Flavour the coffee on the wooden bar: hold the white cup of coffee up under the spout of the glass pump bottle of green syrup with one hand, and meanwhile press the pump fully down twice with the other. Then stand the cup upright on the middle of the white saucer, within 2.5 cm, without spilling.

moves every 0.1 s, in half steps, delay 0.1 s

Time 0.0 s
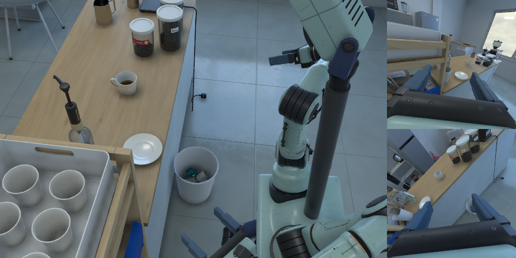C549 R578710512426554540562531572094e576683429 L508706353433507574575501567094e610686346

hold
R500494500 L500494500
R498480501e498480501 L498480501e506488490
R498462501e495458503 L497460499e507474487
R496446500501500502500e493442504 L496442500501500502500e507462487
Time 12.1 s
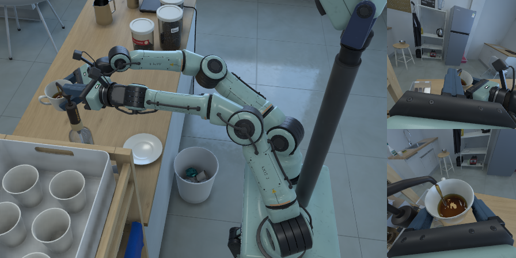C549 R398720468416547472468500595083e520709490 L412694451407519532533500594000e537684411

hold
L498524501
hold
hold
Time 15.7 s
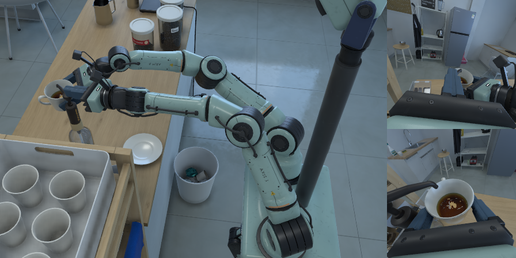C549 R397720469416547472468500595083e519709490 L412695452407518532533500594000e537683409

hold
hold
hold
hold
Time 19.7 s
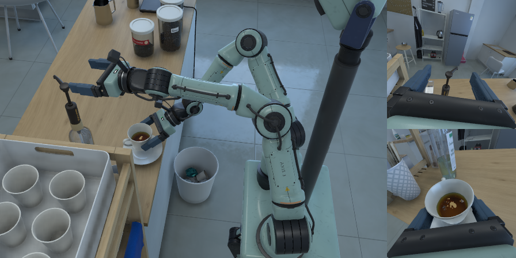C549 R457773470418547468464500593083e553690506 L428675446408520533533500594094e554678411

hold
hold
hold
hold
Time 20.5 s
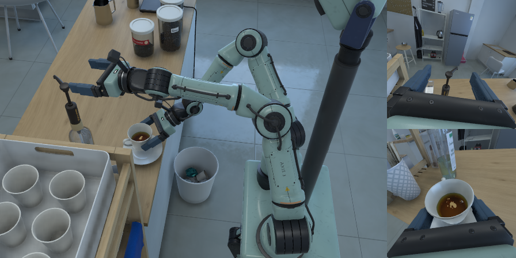C549 R457774470418547468464500593083e553691506 L428675446408520533533500594094e554678411

R504534495501500502500
R503540496
R504534498
R502524499
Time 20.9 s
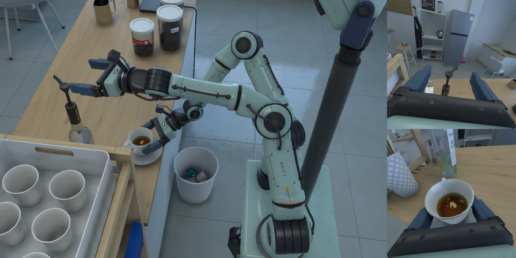C549 R457781469417547469464500593083e549695507 L428675446408520533533500594094e554678411

R500512500500502500500
hold
hold
hold
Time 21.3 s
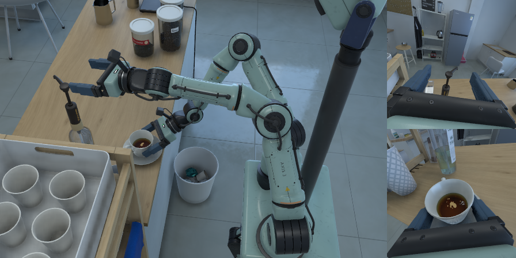C549 R457782469417547469465500594083e548696508 L428675446408520533533500594094e554678411

R502502499500500500511
hold
R500502500
hold
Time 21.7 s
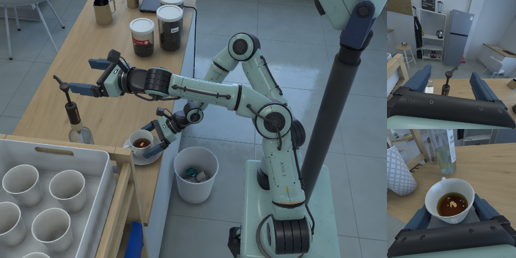C549 R458782469417546469465500594094e548696508 L428675446408520533533500594094e554678411

R501500502
R512494505
R523486510
R537476515
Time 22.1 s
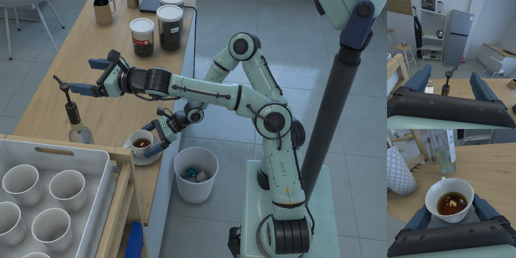C549 R459781470417547469465500594094e550695508 L427675446408520533533500594094e554678411

R545466517
R546450519e562452485
R540434520
R525414514
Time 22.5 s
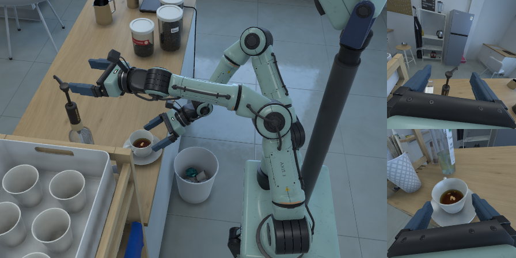C549 R468773473417547469465499594094e560686505 L428675446408520533533500594094e554678411

R514402506
R507400501
R509412500
R506434499
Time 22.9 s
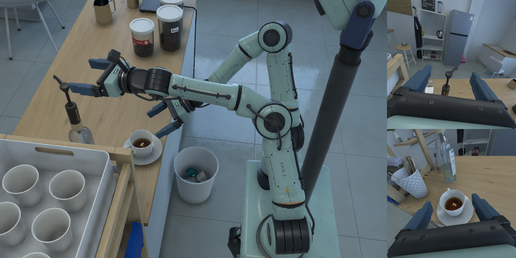C549 R470755474417547469465499594094e570672491 L428675446408520533533500594094e554678411

R506456499
R502476499
hold
hold
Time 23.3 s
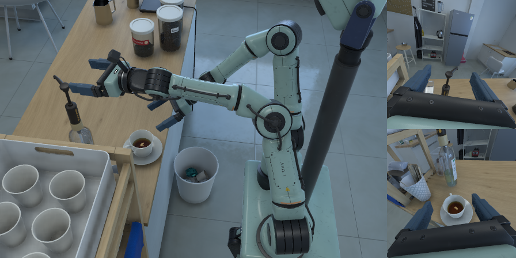C549 R471749474417547469465500594094e572668484 L428675446408520533533500594094e554678411

hold
hold
hold
R501500502
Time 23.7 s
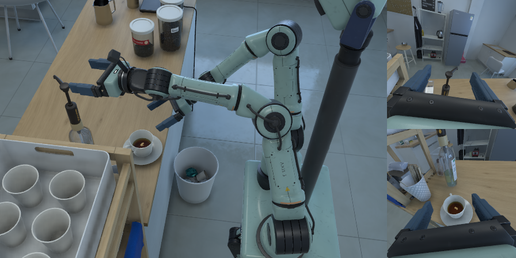C549 R471749474417547469465500594094e572668484 L428675446408520533533500594094e554678411

R503500501
hold
hold
hold
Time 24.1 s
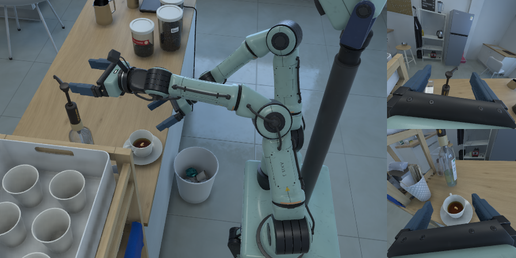C549 R471749474417547469465500594094e572668483 L428675446408520533533500594094e554678411

hold
hold
hold
hold
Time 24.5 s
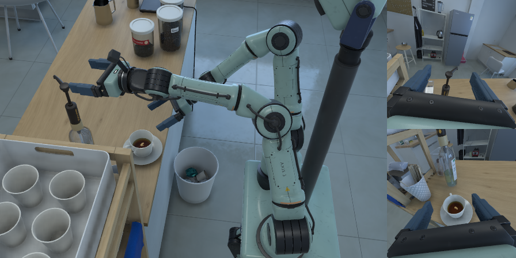C549 R471749474417547469465500594094e572668483 L428675446408520533533500594094e554678411

hold
hold
hold
hold
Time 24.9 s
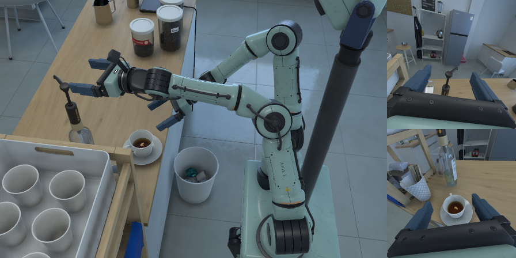C549 R471749474417547469465500594094e572668483 L428675446408520533533500594094e554678411

hold
hold
hold
hold
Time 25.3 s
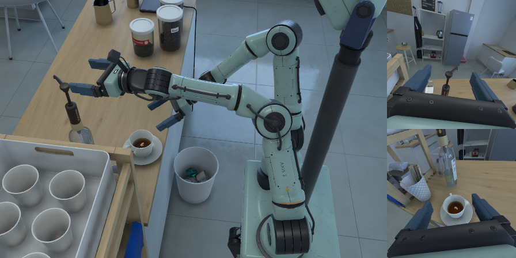C549 R471749474417547469465500594094e572668483 L428675446408520533533500594094e554678411

done
